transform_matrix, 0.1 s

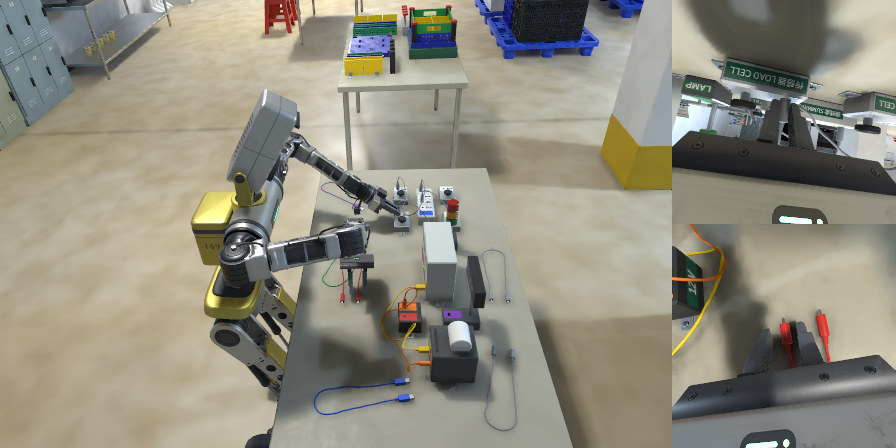R 343 -6 35, 2 -62 -79, -100 -4 0, 32. L 477 419 49, 80 0 -59, 1 100 0, 13. Base. Camera 442 -1187 1208, -10 79 -60, 99 8 -7
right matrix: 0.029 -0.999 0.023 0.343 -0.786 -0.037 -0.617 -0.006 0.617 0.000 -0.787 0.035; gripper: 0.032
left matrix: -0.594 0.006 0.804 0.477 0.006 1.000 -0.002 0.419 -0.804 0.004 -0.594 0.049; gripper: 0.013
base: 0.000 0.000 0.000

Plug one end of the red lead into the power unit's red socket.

right matrix: 0.030 -0.999 0.027 0.344 -0.787 -0.040 -0.616 -0.008 0.617 -0.003 -0.787 0.019
left matrix: -0.592 0.006 0.806 0.478 0.007 1.000 -0.002 0.419 -0.806 0.004 -0.592 0.049; gripper: 0.000
